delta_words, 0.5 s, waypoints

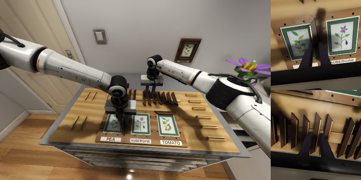R 97 466 432, 0 100 0, -100 -1 5, 25. L -61 461 236, 0 100 0, 100 0 -5, 19. Base. Head 3 43. Camera 502, 0 68 73, 100 0 0

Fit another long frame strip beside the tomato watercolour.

R right 0 tipaway 0 close 17 L down 2 tipaway 0 close 10 B500500500
